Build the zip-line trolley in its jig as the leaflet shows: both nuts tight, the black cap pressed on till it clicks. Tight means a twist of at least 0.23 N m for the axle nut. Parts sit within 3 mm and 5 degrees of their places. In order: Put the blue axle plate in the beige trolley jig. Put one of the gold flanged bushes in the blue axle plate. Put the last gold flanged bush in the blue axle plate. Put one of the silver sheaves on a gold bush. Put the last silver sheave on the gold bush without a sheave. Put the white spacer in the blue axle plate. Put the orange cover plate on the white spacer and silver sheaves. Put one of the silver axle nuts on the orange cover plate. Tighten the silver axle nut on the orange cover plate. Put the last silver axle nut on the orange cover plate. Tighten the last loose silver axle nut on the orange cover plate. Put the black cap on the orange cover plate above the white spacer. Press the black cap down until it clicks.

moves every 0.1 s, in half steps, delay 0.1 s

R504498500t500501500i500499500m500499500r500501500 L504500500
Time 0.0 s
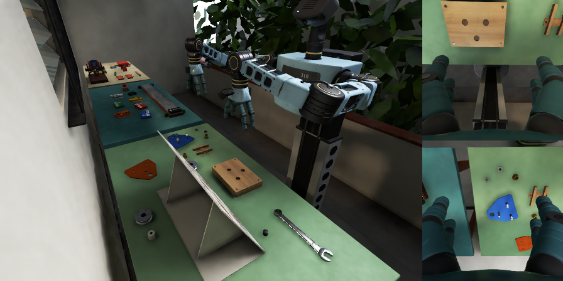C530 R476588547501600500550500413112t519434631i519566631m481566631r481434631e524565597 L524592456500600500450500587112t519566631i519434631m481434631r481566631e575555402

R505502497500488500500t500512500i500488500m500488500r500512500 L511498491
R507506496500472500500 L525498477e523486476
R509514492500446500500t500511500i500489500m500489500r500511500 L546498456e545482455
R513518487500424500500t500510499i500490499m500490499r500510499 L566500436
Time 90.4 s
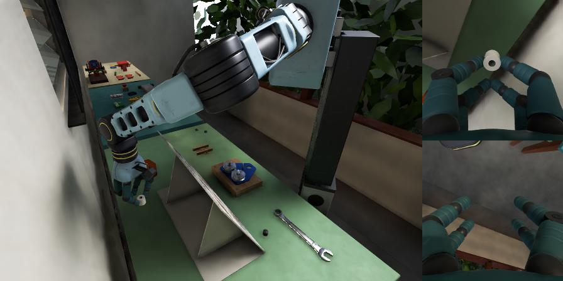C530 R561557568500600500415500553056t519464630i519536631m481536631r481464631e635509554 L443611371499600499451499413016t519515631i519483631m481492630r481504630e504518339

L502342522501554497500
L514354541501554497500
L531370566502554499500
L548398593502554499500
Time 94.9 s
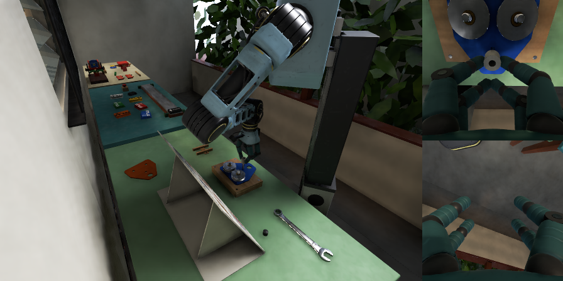C530 R561557569500600500415500553056t519464630i519536631m481536631r481464631e635509554 L534630445500600500450500587015t519515631i519484631m481492630r481504630e495559382

L501510497
L501512497
L501512497
L501514497
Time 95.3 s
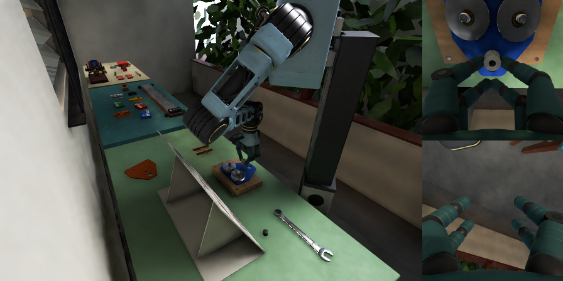C530 R561557569500600500415500553056t519464630i519536631m481536631r481464631e635509554 L534632445500600500450500587015t519515631i519484631m481492630r481504630e495559382

L501512497
L501514497
L501514497
L501514497
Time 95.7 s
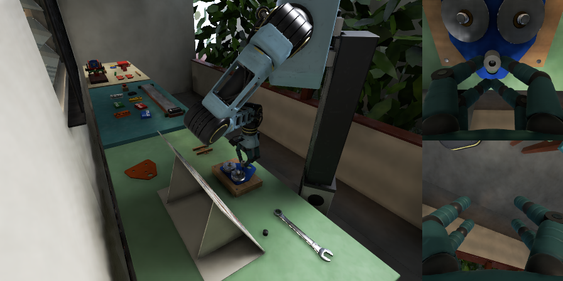C530 R561557569500600500415500553056t519464630i519536631m481536631r481464631e635509554 L534634445500600500450500587015t519515631i519484631m481492630r481504630e495560382

L501512497
L501512497
L501514497
L501514497
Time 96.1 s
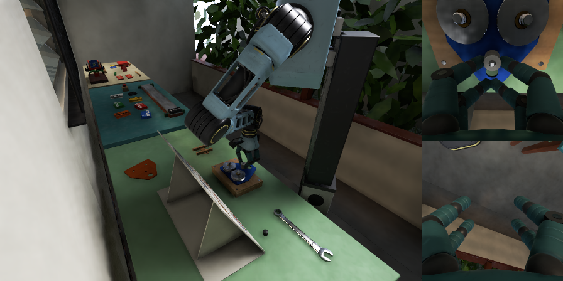C530 R561557569500600500415500553056t519464630i519536631m481536631r481464631e635509554 L534637445500600500450500587015t519515631i519484631m481492630r481504630e496560383

L502514496
L501512497
L501508497
L501504497
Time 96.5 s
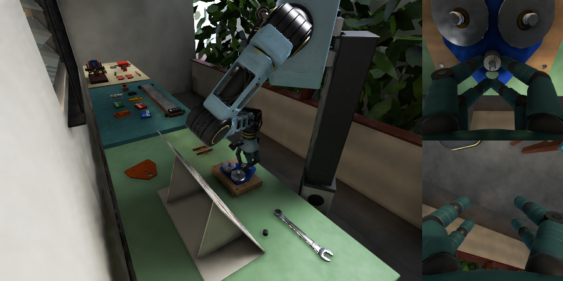C530 R561557569500600500415500553056t519464630i519536631m481536631r481464631e635509554 L534639445500600500450500587015t519515631i519484631m481492630r481504630e497561383

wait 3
Rt500496502i500504502m500504502r500496502
Rt500486503i500514503m500514503r500486503
Rt500479502i500524501m500524501r500477501
Rt499476499i500525499m500525499r500475499
